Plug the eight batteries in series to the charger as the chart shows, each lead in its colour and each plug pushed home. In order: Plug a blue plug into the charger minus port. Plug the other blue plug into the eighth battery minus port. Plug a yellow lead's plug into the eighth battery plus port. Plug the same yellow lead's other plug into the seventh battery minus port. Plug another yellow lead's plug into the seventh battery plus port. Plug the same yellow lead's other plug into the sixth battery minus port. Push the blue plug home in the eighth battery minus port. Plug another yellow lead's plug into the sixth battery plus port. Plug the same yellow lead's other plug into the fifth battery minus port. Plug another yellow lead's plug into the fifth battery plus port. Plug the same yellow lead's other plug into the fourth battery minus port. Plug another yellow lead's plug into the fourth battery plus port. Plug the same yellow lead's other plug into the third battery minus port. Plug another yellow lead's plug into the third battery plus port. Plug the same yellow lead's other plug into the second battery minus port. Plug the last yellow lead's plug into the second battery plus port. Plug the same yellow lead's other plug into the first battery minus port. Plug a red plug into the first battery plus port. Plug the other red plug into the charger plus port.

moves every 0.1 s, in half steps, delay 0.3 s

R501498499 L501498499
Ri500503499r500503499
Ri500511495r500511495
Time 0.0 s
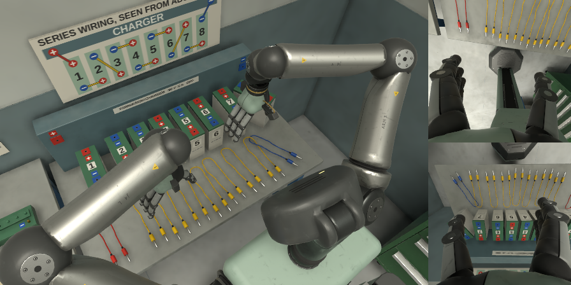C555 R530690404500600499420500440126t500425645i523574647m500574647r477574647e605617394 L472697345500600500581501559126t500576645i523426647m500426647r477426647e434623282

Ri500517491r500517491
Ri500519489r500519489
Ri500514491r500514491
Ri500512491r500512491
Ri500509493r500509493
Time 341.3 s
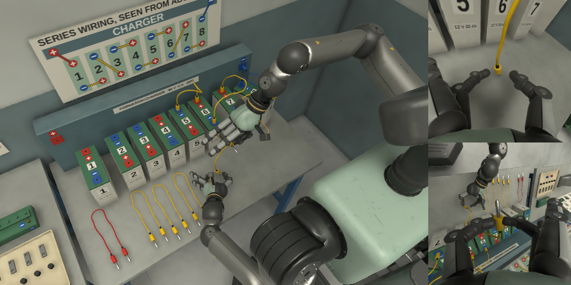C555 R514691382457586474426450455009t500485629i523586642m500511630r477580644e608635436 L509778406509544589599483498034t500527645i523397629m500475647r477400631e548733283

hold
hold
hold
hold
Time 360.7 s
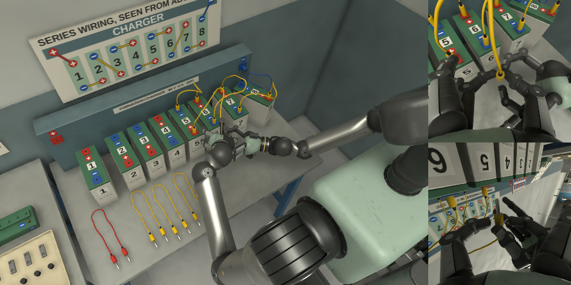C555 R513743425401500514486500401028t500476629i523602630m500522630r477602630e648702420 L513739425507565576600500491010t500516645i523423645m500488646r477423645e514731303

R558474499477496478500t500501500i500500501m500499500 L473470502501502501500
R557466503469496471500t500501500m500498500e566416529 L442466509502504504500
R557466503465496467500t500503499i500496503m500495498r500498501 L414468513502508507500
R558468505463498466500t500501500i500499500m500500501r500501499 L399468515502508507500
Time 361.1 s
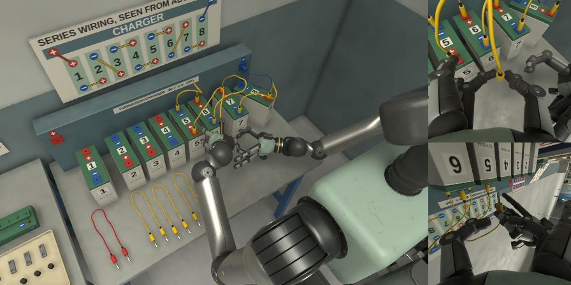C555 R526742423401504514486496401027t500477629i523602629m500521630r477602630e661697421 L512738425507565576600501491010t500516645i523423645m500488646r477423645e514730304

R561470505465500465500i500503497 L394468514503508508500
R564478505466502463500i500504496m500502501 L400472511505508507500
R565486506466504463500t500499500 L405480505503506506500e428458504
R567492507467508462500t500499500i500504496 L416498496e437464488
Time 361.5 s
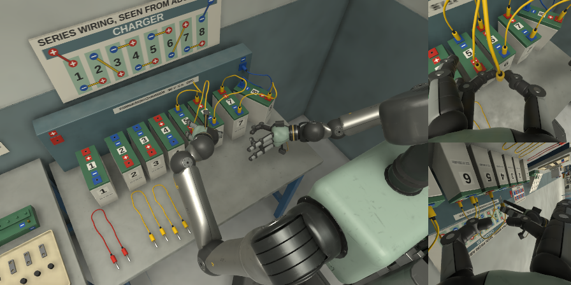C555 R539735424405529507485475404022t500479628i523598633m500518629r477599632e675679425 L496731428507564577599505486010t500516645i523423645m500488646r477423645e502725311

R567494507469510460500i500504496 L424512487
R565494506470510462500i500504496 L444522484
R565494506470512462500 L461522486
R567496507472514460500 L480514489
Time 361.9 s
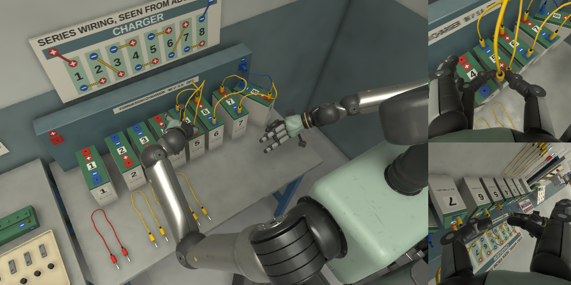C555 R553733425416554500473457414024t500478629i523598633m500520631r477601631e685665425 L475728430508563577598510482010t500516645i523423645m500488646r477423645e488717312

R567496507473516459500
R565496506476518458500
R565496506477518457500i500504496
R560496506481518458500e473474521
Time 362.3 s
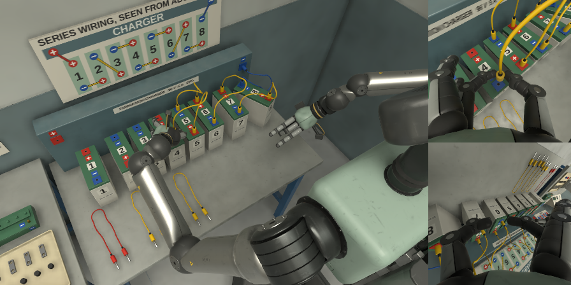C555 R568733427434575492452451427024t500478629i523598633m500520630r477601630e687657424 L466732428508563577598509482010t500516645i523423645m500488646r477423645e486716309

R554496506484518461500
R543496504487514469500
R530498500492510479500i500504496 L500498497
R515498498495504487500
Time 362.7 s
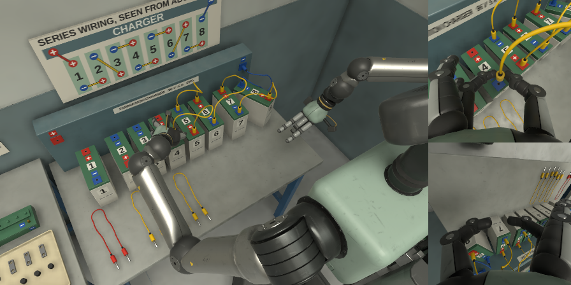C555 R582733428457589486430458443024t500478629i523598634m500520630r477601630e685652427 L466732428508563577598510482010t500516645i523423645m500488646r477423645e486716309

R506498500
hold
Ri500504497
hold
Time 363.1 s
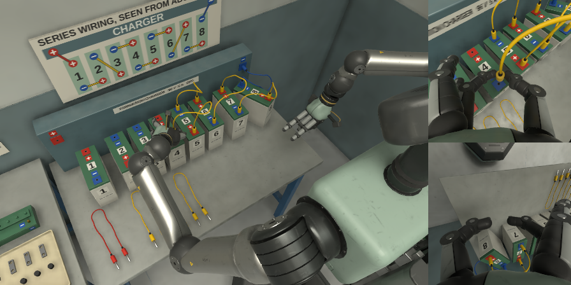C555 R590733429471594483419466451024t500478629i523597634m500520630r477601630e681650429 L466732428508563577598510482010t500516645i523423645m500488646r477423645e486716309

hold
Ri500504496
R498498496
Ri500504497
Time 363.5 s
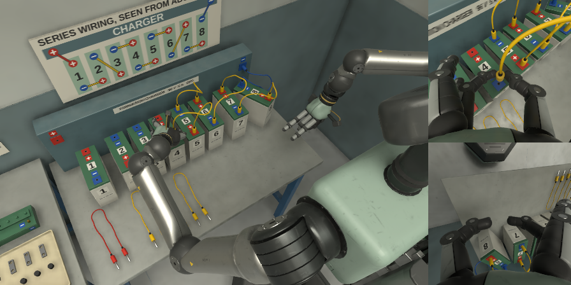C555 R590733429472594482419467451024t500478629i523598633m500520630r477601630e681650429 L466732428508563577598510482010t500516645i523423645m500488646r477423645e486716309

hold
hold
Ri500501499 L498512496501500501500
L497524494503500503500
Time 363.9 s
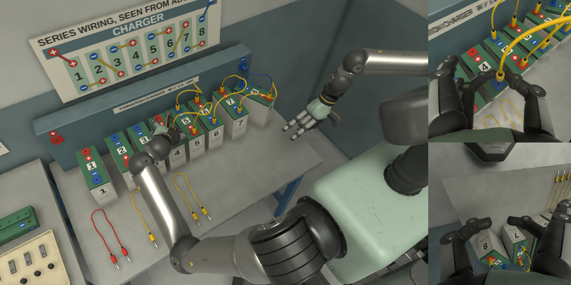C555 R589732429472594483419467451024t500478629i523600631m500520630r477601630e681650429 L466732428508563577598510482010t500516645i523423645m500488646r477423645e486716309

L497526494
L497520497501500501500
L500520497
L501520499
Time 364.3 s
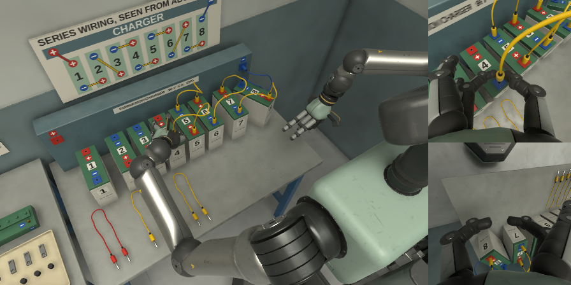C555 R589732429472594482419467451024t500478629i523602629m500520630r477601630e681650429 L465736427507562578598511482010t500516645i523423645m500488646r477423645e487717307

L499522499
L496526499500500503500
L496528499
L497532497t500488495m500518492r500499500
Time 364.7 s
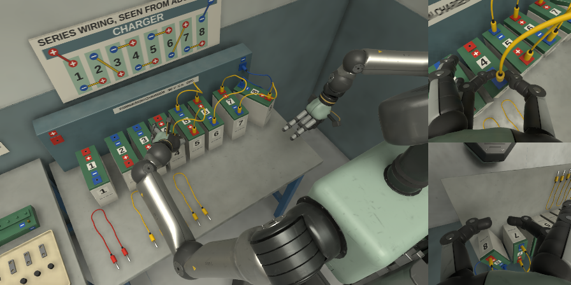C555 R589732429472594482419467451024t500478629i523602629m500520630r477601630e681650429 L465741427507562578598511482010t500516645i523423645m500488646r477423645e488719306

L497532497t500486494m500521490
R499500499 L498532496t500484493m500524488
L498526496t500482492m500527486
Lt500480491m500530484
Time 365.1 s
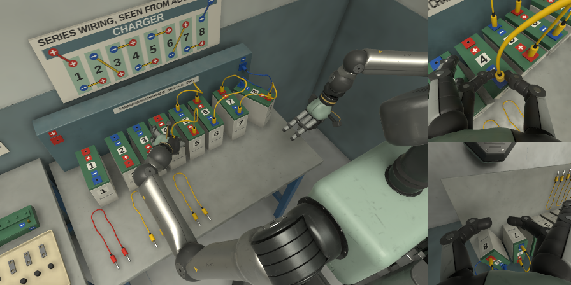C555 R590732429472594483419467451024t500478629i523602629m500520630r477601630e681650429 L464745428507562579598512482010t500515644i523423645m500488646r477423645e489720305

R499498499 Lt500479490m500531482
hold
hold
L497514494
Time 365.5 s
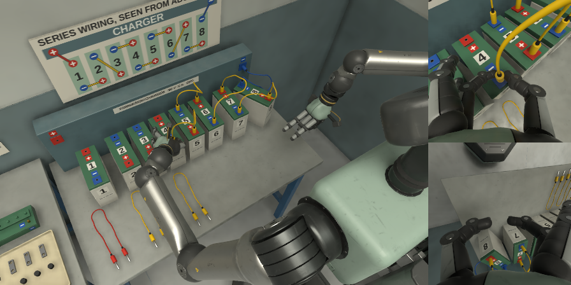C555 R590733429472594482419467451024t500478629i523602629m500520630r477601630e681650429 L464748428507561579598512482008t500515644i523423645m500489646r477422645e490720305

L497518494
hold
L497518494
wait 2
L498510496t500490496m500517493
